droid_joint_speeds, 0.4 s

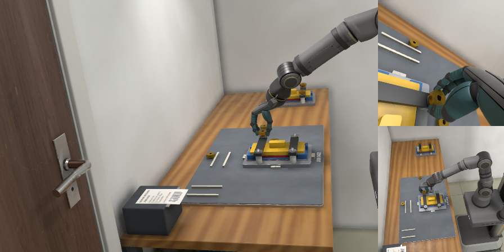R joints 12 6 7 117 -33 27 50, 495 -72 835, -1 2 -100, 86 -50 -2, 22, tips 12 23 104, 21 57 105, 5 58 105. Torso joints 389. Base. Camera 284 1287 1338, 30 -90 -31, -95 -27 -14

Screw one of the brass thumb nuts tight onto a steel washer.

[-0.42, 0.55, -0.14, -0.74, 0.07, 1.37, 1.58, 0.91, 0.000, 0.000, 0.000, 0.000, 0.000, 0.000, 0.000, 0.000, 0.000, 0.000, 0.000, 0.000, 0.000]
